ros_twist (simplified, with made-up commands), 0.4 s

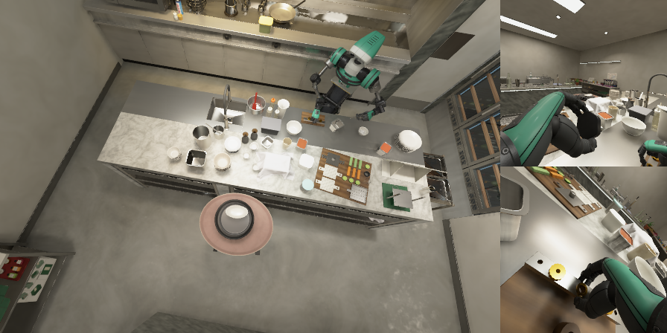R 580 42 42, 0 0 -100, 84 55 0, 26, tips 15 28 124, 24 68 125, 6 68 125, -10 41 57, -22 41 52. L 458 362 311, 52 -65 -55, -84 -26 -48, 48, tips 15 -13 125, 25 -76 126, 6 -75 126, -10 -43 55, -22 -42 51. Base. Camera 2076 362 1925, -30 -22 -93, -69 73 5

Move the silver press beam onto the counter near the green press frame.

right_twist: {linear: {x: -0.001, y: 0.001, z: 0.152}, angular: {x: 0.00, y: 0.00, z: 0.00}}
right_gripper: {position: 0.011}
right_thumb: {thumb_x: 0.000, thumb_y: 0.000, thumb_z: 0.000}
right_index: {index_x: 0.000, index_y: 0.000, index_z: 0.000}
right_middle: {middle_x: 0.000, middle_y: 0.000, middle_z: 0.000}
right_ring: {ring_x: -0.002, ring_y: 0.004, ring_z: -0.003}
right_little: {little_x: -0.001, little_y: 0.002, little_z: -0.004}
left_twist: {linear: {x: 0.000, y: 0.000, z: 0.000}, angular: {x: 0.00, y: 0.00, z: 0.00}}
left_gripper: {position: 0.033}
left_thumb: {thumb_x: 0.000, thumb_y: 0.000, thumb_z: 0.000}
left_index: {index_x: 0.000, index_y: 0.000, index_z: 0.000}
left_middle: {middle_x: 0.000, middle_y: 0.000, middle_z: 0.000}
left_ring: {ring_x: 0.000, ring_y: 0.000, ring_z: 0.000}
left_little: {little_x: 0.000, little_y: 0.000, little_z: 0.000}
cmd_vel: {linear: {x: 0.000, y: 0.000}, angular: {z: 0.000}}
